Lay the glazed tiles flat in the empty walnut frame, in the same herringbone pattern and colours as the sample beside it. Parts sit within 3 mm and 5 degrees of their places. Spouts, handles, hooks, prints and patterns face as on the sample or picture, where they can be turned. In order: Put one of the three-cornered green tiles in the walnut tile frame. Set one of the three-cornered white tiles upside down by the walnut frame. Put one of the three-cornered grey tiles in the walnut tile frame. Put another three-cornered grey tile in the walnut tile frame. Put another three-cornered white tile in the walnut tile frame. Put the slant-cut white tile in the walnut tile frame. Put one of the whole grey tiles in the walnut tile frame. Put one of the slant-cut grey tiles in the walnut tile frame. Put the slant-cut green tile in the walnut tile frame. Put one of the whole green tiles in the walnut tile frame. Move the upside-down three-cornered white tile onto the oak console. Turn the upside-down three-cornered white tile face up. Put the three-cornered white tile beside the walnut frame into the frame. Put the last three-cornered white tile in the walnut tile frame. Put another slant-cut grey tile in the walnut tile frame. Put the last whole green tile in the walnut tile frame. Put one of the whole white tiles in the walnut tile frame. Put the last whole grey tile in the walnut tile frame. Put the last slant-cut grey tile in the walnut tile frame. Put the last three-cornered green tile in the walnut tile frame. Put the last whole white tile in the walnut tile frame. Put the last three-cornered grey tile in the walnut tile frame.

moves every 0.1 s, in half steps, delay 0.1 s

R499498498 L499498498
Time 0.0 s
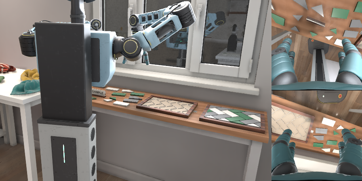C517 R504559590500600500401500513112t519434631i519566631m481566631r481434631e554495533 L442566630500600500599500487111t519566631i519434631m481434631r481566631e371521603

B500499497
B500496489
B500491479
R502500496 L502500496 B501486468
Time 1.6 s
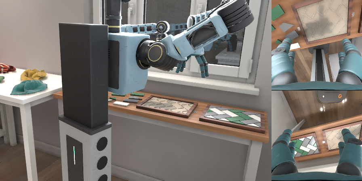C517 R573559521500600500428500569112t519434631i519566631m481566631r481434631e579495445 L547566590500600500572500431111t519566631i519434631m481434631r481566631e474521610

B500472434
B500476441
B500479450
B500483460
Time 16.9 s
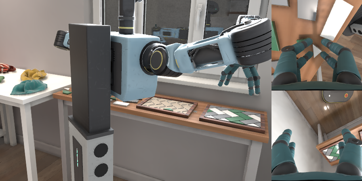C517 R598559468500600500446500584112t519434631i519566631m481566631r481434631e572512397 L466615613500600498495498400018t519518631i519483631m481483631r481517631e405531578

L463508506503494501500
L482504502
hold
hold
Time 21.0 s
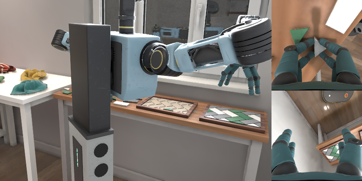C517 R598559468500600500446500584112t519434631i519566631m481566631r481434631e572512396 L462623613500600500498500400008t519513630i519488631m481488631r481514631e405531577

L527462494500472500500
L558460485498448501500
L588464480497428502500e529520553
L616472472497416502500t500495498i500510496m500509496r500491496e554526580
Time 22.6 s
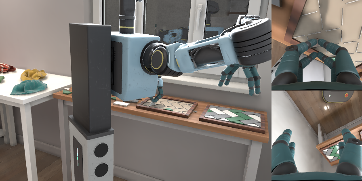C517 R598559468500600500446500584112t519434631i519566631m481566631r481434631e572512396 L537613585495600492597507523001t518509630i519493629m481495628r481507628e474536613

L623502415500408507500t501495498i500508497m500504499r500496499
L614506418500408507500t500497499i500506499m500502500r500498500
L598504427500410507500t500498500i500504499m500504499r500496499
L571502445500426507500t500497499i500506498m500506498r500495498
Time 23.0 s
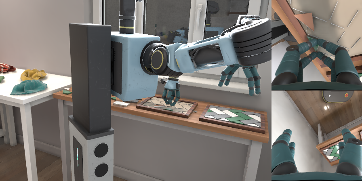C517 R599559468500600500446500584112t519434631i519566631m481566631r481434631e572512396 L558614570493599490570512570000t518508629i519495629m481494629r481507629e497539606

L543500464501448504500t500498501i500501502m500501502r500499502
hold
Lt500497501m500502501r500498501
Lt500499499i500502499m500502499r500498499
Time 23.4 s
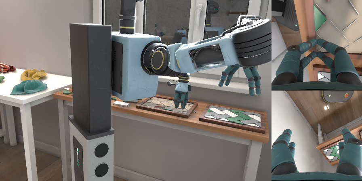C517 R598559467500600500446500584112t519434631i519566631m481566631r481434631e572512396 L566614564493599489547513587000t518508631i519494631m481494631r481508631e503540603

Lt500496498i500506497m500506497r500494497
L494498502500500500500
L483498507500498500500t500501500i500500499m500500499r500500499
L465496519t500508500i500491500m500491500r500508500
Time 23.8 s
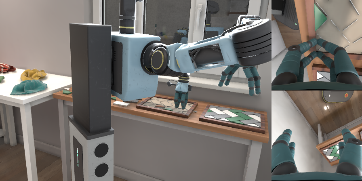C517 R598559467500600500446500584112t519434631i519566631m481566631r481434631e572512396 L566614564494599488546513588000t518507631i519495631m481495631r481507631e502539603

L435496536502496499500t500511500i500487500m500487500r500511500
L406494554504494499500
L379494567504492499500t500505500r500506500
L363492576503490501500
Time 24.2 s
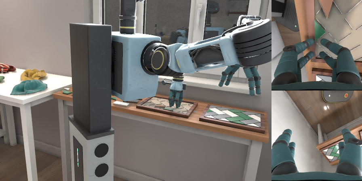C517 R599559467500600500446500584112t519434631i519566631m481566631r481434631e572513396 L554613571495599490544511589018t518518631i519483631m481483631r481517631e488538610

L356492580503490501500i500498500
L353492582503492501500
L353492582503492501500
L353490582503492501500
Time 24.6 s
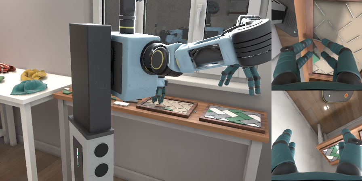C517 R598559468500600500446500584112t519434631i519566631m481566631r481434631e572513396 L530612585496600491539509592021t518519631i519481631m481481631r481519631e459536614

L352490581504492502500
L352492581504492502500
L352492581504492502500
L353492582504492502500e364500409
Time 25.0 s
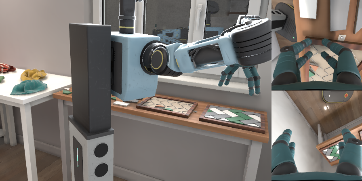C517 R598559468500600500446500584112t519434631i519566631m481566631r481434631e572512396 L505610599497600493534508594022t518519631i519481631m481481631r481519631e430535604

L353492582504490502500e378502401
L353492582503490501500e399506400
L353492582504492499500
L352492581506492501500
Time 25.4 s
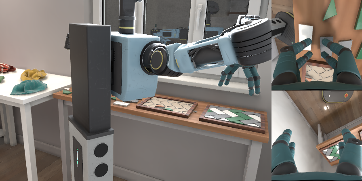C517 R598559468500600500446500584112t519434631i519566631m481566631r481434631e572512396 L481609613498600494529506595022t518519631i519481631m481481631r481519631e411536587

L350492582506492501500e451492424
L350492582504492502500e467500440
L351490583503492501500e474504450
L353490582504492499500
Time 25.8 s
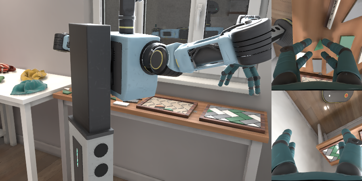C517 R598558468500600500446500584112t519434631i519566631m481566631r481434631e572512396 L456607628499600496525504597022t518519631i519481631m481481631r481519631e404535576

L351492583504490499500
L355490581506490501500e497500492
L366490573506490501500e503502508
L385492563506492501500e506508513
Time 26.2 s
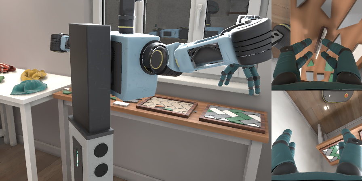C517 R598558468500600500446500584112t519434631i519566631m481566631r481434631e572512396 L431606642500600498519502598022t518519631i519481631m481481631r481519631e403535574

L415494545
L444502531504496502500
L470528516
L487550506
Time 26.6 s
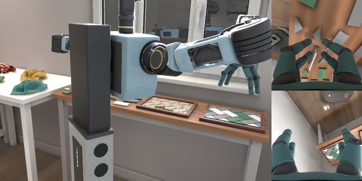C517 R598558468500600500446500584112t519434631i519566631m481566631r481434631e572512396 L417606650501600499516500599022t518519631i519481631m481481631r481519631e404536576

L496558501
L500550500
L500530500
hold
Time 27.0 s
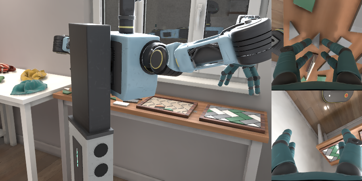C517 R598559468500600500446500584112t519434631i519566631m481566631r481434631e572512396 L416615650500600500516500599022t518519631i519481631m481481631r481519631e405538578

hold
L501498497
hold
L501502497
L499512498
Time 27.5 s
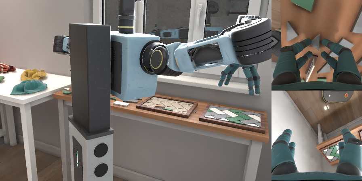C517 R598559468500600500446500584112t519434631i519566631m481566631r481434631e572512396 L416616650500600500516500599022t518519631i519481631m481481631r481519631e405538578

L500522500e503514505
L500530500
L500530500
L500524500
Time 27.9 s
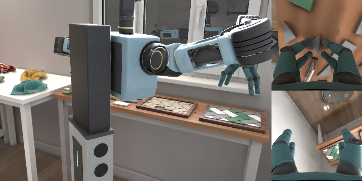C517 R598559468500600500446500584112t519434631i519566631m481566631r481434631e572512397 L416621650500600500516500599022t518519631i519481631m481481631r481519631e406540579

L499516498
L499508498
hold
hold
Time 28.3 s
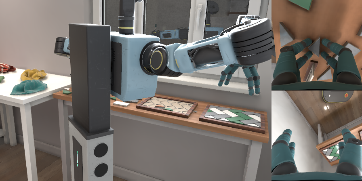C517 R598559468500600500446500584112t519434631i519566631m481566631r481434631e572512397 L416623650500600500516500599022t518519631i519481631m481481631r481519631e406540580

L501500497499500498500t500498500i500502500m500502500r500498500
Lt500495500i500504500m500504500r500496500
Li500504500m500504500
Lt500495500i500504500m500504500r500496500
Lt500495500i500504500m500504500r500496500
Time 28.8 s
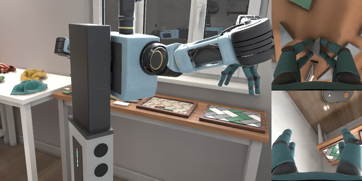C517 R598559468500600500446500584112t519434631i519566631m481566631r481434631e572512397 L416623650500600499516500599014t518515631i519484631m481485631r481515631e406540580

Lt500495500i500504500m500504500r500496500
Lt500499499i500502499m500502499r500499499
Lt500497498i500507497m500507497r500494497
Lt500494497i500512495m500511495r500489495
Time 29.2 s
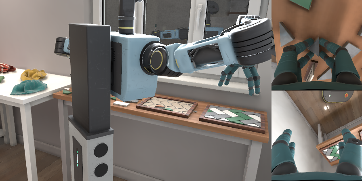C517 R598559468500600500446500584112t519434631i519566631m481566631r481434631e572512397 L416623650500600500516500599011t518512631i519485631m481486631r481514631e406540580

L500498500t500492497i500513495m500512495r500488495
hold
Li500511496
hold
hold
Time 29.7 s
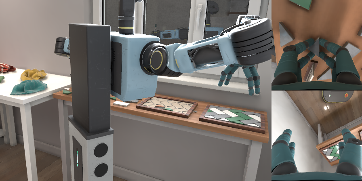C517 R598559468500600500446500584112t519434631i519566631m481566631r481434631e572512397 L416623650500600499516500599008t518512630i519487631m481488630r481513630e406540580

L499490498
L499482498
L499472498
L499466498
L501460497
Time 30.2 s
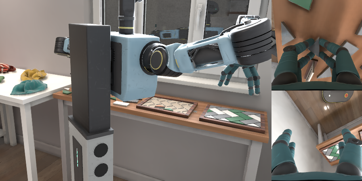C517 R598559468500600500446500584112t519434631i519566631m481566631r481434631e572512397 L416620650500600500516500599008t518512630i519487631m481488630r481513630e406539579

L502454496500502500500
L512448492500506500500e492490484
L526444485500514500500e489488481
L555440470499526498500e487486473
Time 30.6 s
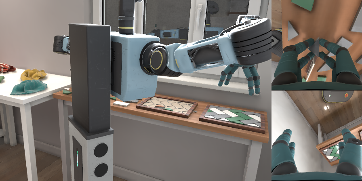C517 R598558468500600500446500584112t519434631i519566631m481566631r481434631e572512397 L417612650500600500518500598008t518512630i519487631m481488630r481513630e404537577

L582440454499536498500e487488473
L610448441498542497500e489490476
L627460431499544496500e494490487
L638478426498546494500e500492500
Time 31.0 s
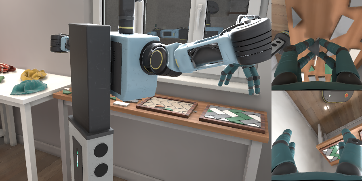C517 R598558468500600500446500584112t519434631i519566631m481566631r481434631e572512397 L432603642501600500537500593008t518512630i519487631m481488630r481513630e402535573

L642490424498546494500e504496509
L642496424497546495500e512502525
L642498424498546494500e516502535
L642500424498546494500e525504548
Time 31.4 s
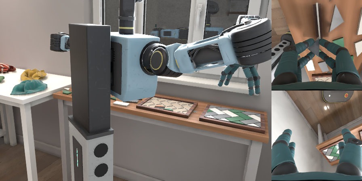C517 R598558468500600500446500584112t519434631i519566631m481566631r481434631e572512397 L456601630503600499561499579008t518512630i519487631m481488630r481513630e404534576

L643502423498546494500e534504561
L643500423498546494500e548504574
L642500424499546496500e561504584
L641500422499546496500
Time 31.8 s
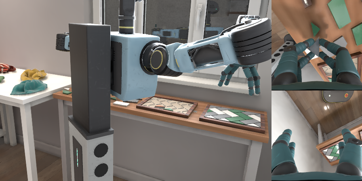C517 R598559468500600500446500584112t519434631i519566631m481566631r481434631e572512397 L480601617504600498580498560008t518512630i519487631m481488630r481513630e411535588

L641500422500546493500
L642500421500546493500
L643498423500546493500
L642500421501546494500
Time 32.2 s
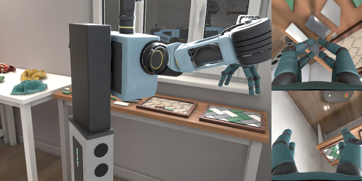C517 R598559468500600500446500584112t519434631i519566631m481566631r481434631e572512397 L505601604506600497593496536008t518512630i519487631m481488630r481513630e429535604

L641500422500546493500
L641500422500546493500e656496552
L642498424502546492500e660494534
L642498424503546493500
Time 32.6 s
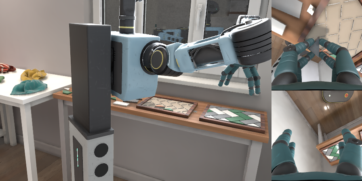C517 R598559468500600500446500584112t519434631i519566631m481566631r481434631e572512396 L529601591507600496599493510008t518512630i519487631m481488630r481513630e455534613

L641500422503544493500
L642512421502544492500
L639526423502546492500
L631546429502546492500
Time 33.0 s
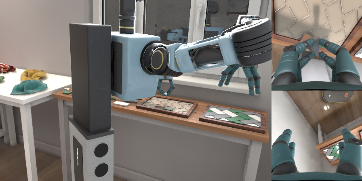C517 R598559468500600500446500584112t519434631i519566631m481566631r481434631e572512396 L553602578509599495598490483008t518512630i519487631m481488630r481513630e483535612

L615556437503544491500
L586558452504536492500e591524456
L555548468503526493500
L529528483501516494500
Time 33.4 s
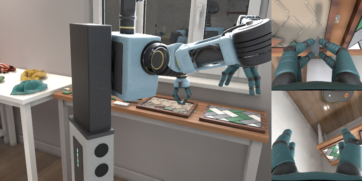C517 R599559467500600500446500584112t519434631i519566631m481566631r481434631e572512396 L572611568510599494591488459008t518512630i519487631m481488630r481513630e500539604

L511514495
hold
hold
hold
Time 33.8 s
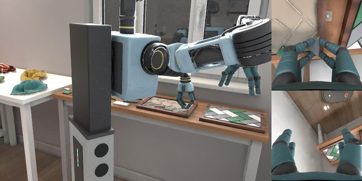C517 R598559467500600500446500584112t519434631i519566631m481566631r481434631e572512396 L575614567512599494588487455008t518512630i519487631m481488630r481513630e501540603

hold
hold
Li500512495
L497498502
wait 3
L496508501
L496516501
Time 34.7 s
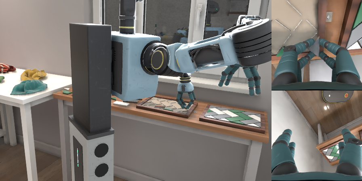C517 R598559467500600500446500584112t519434631i519566631m481566631r481434631e572512396 L575614567512599494588486455008t518512630i519487630m481488630r481513630e501540604

L496524501500498500500
L498524501
L498520501
L497514499
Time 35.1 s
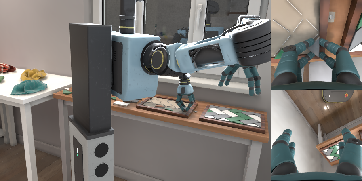C517 R598559467500600500446500584112t519434631i519566631m481566631r481434631e572512396 L574618567512599494589486456007t518511630i519487630m481489630r481511630e502542603

Li500510496m500504499r500495499
Lt500494498i500509496m500502499r500498500
Li500510496m500504499r500497500
Lt500493497i500512495m500505498r500496499
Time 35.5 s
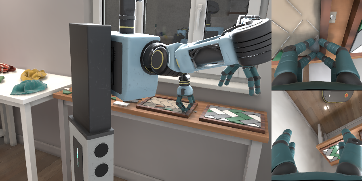C517 R598559467500600500446500584112t519434631i519566631m481566631r481434631e572512396 L574619567512599493589486456007t518511630i519487630m481491629r481507628e501543603

Li500513495m500506498r500495498
Lt500494497i500510496m500504498r500496498
L499502498t500498500i500503499m500502500r500499500
L500500500t500501500i500499500m500499500r500501500
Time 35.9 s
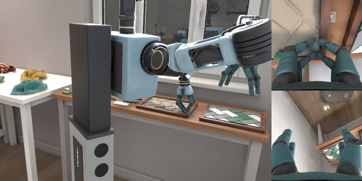C517 R598559467500600500446500584112t519434631i519566631m481566631r481434631e572512396 L574619567512599493589486456007t518511630i519487630m481491629r481507628e502543603

Lt500503500i500497500m500497500r500504500
Lt500504500i500496500m500496500
L497498499i500497500
Li500499500m500496501r500502501
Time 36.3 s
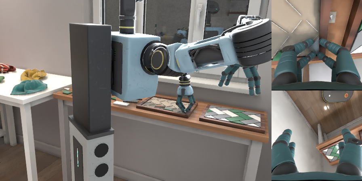C517 R598559467500600500446500584112t519434631i519566631m481566631r481434631e572512396 L575619567512599494589486456014t518514631i519484631m481489629r481510628e502543603

Lt500502500m500496501r500504502
Lt500503500i500498500m500495501r500507502
L497492499t500503500m500495501r500506502
L496484501r500505501
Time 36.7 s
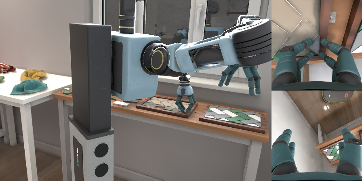C517 R598559467500600500446500584112t519434631i519566631m481566631r481434631e572512396 L574619567512599494589486456019t518517631i519482631m481484630r481515630e502542603

L486472507500496500500r500503501
L470462516501488502500
L442466532499478503500
L415478545498470504500
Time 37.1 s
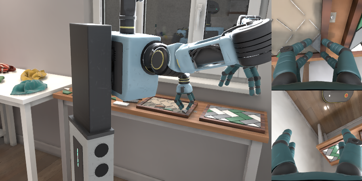C517 R599559467500600500446500584112t519434631i519566631m481566631r481434631e572512396 L572614569512599495590487459021t518519631i519481631m481482631r481518631e497540606

L386490560496466505500
L367496568496462505500
L356498573497462507500
L353500572497462507500
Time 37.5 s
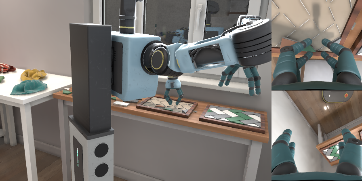C517 R598559468500600500446500584112t519434631i519566631m481566631r481434631e572513396 L553612579511599495597488479021t518519631i519481631m481482631r481518631e476538613

L352500571497462507500
L350500567497462507500
L349500566497462507500
L348502564497462507500
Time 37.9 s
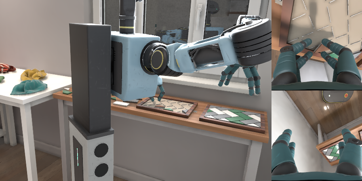C517 R598559468500600500446500584112t519434631i519566631m481566631r481434631e572512396 L528612591510599496600490501021t518519631i519481631m481482631r481518631e447537612

L349502563498462508500
L348500561498462508500e363488419
L347500560498460508500e371492406
L347500560499460506500
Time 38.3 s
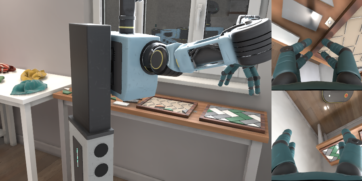C517 R598559468500600500446500584112t519434631i519566631m481566631r481434631e572512396 L502612602507600497597494524021t518519631i519481631m481482631r481518631e422535599

L348500557499462506500
L347500555499462506500
L345500553499462506500e431486397
L343500553500462507500e444488403
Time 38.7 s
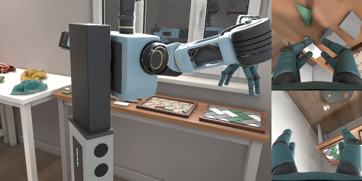C517 R598559468500600500446500584112t519434631i519566631m481566631r481434631e572512396 L476612612506600497589496546021t518519631i519481631m481482631r481518631e406532581

L343500550502462506500e457488411
L342502548502462506500e470488426
L341502547501460504500e479492437
L340502545499460506500e485496452
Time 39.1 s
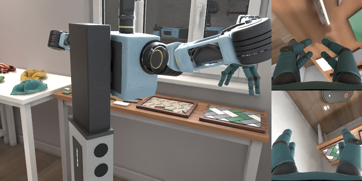C517 R598558468500600500446500584112t519434631i519566631m481566631r481434631e572512396 L450612621504600498576498564021t518519631i519481631m481482631r481518631e400531567

L340504545502462506500e490502463
L343506543502462506500e493502476
L352516537502462506500e497506488
L369520531502462506500e499512498
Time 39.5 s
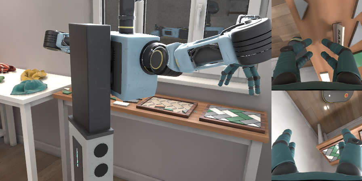C517 R598559468500600500446500584112t519434631i519566631m481566631r481434631e572512396 L423613629503600499560499580021t518519631i519481631m481482631r481518631e399531562

L400520524501468504500
L434516516502478503500
L464510507502488503500
hold
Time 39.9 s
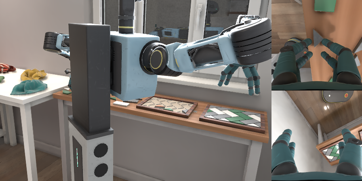C517 R598558468500600500446500584112t519434631i519566631m481566631r481434631e572512396 L407616633501600499545500589021t518519631i519481631m481482631r481518631e399533563

L496500501
hold
hold
hold
hold
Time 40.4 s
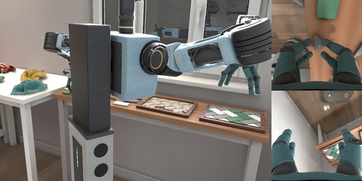C517 R598559468500600500446500584112t519434631i519566631m481566631r481434631e572512396 L406616633500600500544500590021t518519631i519481631m481482631r481518631e399533563

hold
L501500497
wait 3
L502510499500498500500
L502522499
L502530499
